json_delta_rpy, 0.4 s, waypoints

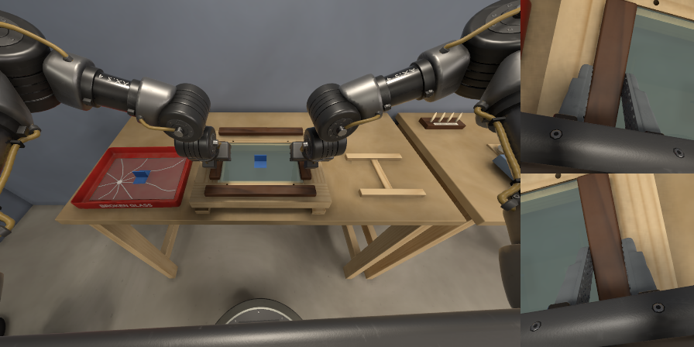R 562 -162 69, 57 -3 -82, -5 -100 0, 31. L 575 116 70, 58 -3 -82, -4 -100 0, 31. Base. Head -2 50. Camera 120 -3 521, 65 -3 -76, -4 -100 0

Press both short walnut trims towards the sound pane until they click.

{"right": {"position": {"x": 2.4, "y": -0.1, "z": -6.0}, "rotation": {"roll": 0.1, "pitch": 1.3, "yaw": 0.0}, "grip": 0.00}, "left": {"position": {"x": 2.3, "y": -0.1, "z": -5.0}, "rotation": {"roll": 0.0, "pitch": 1.2, "yaw": -0.1}, "grip": 0.00}, "head": {"pan": 0.1, "tilt": 0.0}}
